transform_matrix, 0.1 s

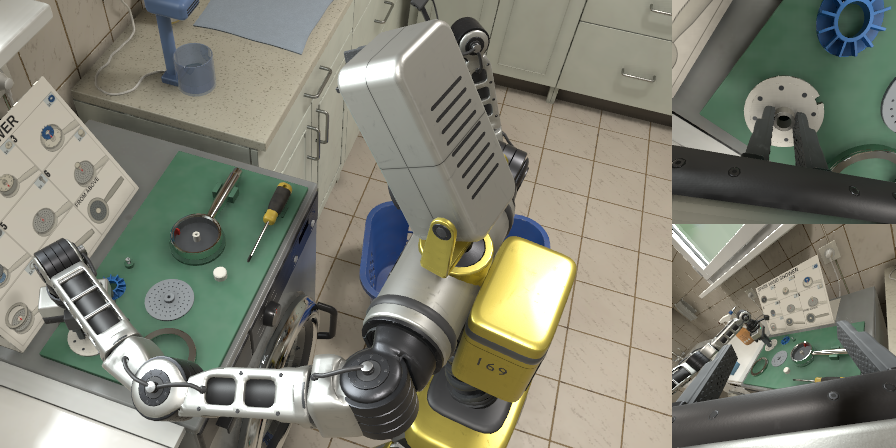R 348 -316 1194, 75 64 -15, 56 -75 -35, 110. L 594 226 880, 0 1 -100, -79 -62 0, 21. Base. Camera -57 604 1996, 26 -57 -78, -89 -46 3
right matrix: 0.340 0.562 0.754 0.348 -0.180 -0.748 0.639 -0.316 0.923 -0.353 -0.153 1.194; gripper: 0.110
left matrix: 0.615 -0.788 0.001 0.594 -0.788 -0.615 0.006 0.226 -0.004 -0.004 -1.000 0.880; gripper: 0.021
base: 0.000 0.000 0.000

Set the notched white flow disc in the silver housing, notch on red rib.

left matrix: 0.615 -0.788 0.001 0.594 -0.788 -0.615 0.006 0.226 -0.004 -0.004 -1.000 0.889; gripper: 0.000
